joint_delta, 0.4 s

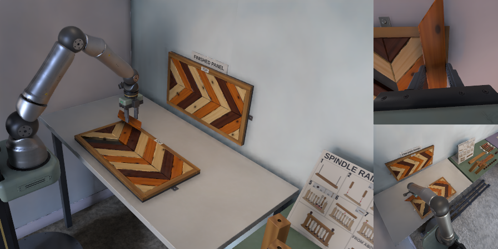R joints 10 30 14 104 -10 47 -85, 547 5 61, 1 0 -100, 100 6 0, 43. Torso joints 452. Base. Camera -310 -1264 888, 61 62 -49, 74 -67 6

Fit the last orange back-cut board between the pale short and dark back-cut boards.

R618388573699490423226490 B500500500
